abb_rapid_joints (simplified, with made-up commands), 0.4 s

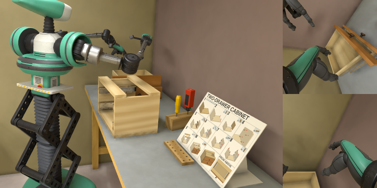R joints 59 63 -39 89 99 -27 -12, 648 -294 411, 61 44 -66, 66 18 73, 87, tips 15 -5 124, 23 95 127, 6 98 125, -10 40 66, -22 39 60. L joints 95 0 -83 76 52 -76 26, 545 -144 294, 30 30 -91, -71 70 0, 83, tips 15 1 124, 23 -95 127, 6 -99 125, -10 -40 66, -22 -39 59. Torso joints 319. Base. Camera -1136 -1215 646, 85 43 -30, 47 -88 5
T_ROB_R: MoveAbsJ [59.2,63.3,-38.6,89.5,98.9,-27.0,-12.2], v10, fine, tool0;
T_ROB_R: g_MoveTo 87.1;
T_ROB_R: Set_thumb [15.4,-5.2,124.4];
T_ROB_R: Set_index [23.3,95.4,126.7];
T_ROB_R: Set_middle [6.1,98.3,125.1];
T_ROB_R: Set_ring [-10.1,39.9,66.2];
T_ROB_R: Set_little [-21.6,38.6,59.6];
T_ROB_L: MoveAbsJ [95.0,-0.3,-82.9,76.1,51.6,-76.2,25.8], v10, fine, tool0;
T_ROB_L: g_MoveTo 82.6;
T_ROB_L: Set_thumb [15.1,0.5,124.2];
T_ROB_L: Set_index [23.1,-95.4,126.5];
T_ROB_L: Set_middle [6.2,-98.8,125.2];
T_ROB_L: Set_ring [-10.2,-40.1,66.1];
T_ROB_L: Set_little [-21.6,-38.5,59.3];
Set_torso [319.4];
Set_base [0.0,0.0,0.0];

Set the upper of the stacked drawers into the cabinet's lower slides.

T_ROB_R: MoveAbsJ [65.2,61.5,-47.6,89.5,67.0,-32.0,24.8], v150, fine, tool0;
T_ROB_R: g_MoveTo 52.0;
T_ROB_R: Set_thumb [15.5,15.1,124.4];
T_ROB_R: Set_index [23.3,79.9,125.6];
T_ROB_R: Set_middle [6.1,78.9,125.1];
T_ROB_R: Set_ring [-10.4,39.9,66.5];
T_ROB_R: Set_little [-21.8,38.6,59.7];
T_ROB_L: MoveAbsJ [89.3,1.0,-86.9,77.8,46.2,-72.2,29.2], v200, fine, tool0;
T_ROB_L: g_MoveTo 46.2;
T_ROB_L: Set_thumb [15.1,-20.6,124.3];
T_ROB_L: Set_index [23.6,-79.7,125.5];
T_ROB_L: Set_middle [6.2,-79.1,125.2];
T_ROB_L: Set_ring [-10.2,-40.3,65.7];
T_ROB_L: Set_little [-21.3,-38.6,59.3];
Set_base [-0.1,0.0,0.0];
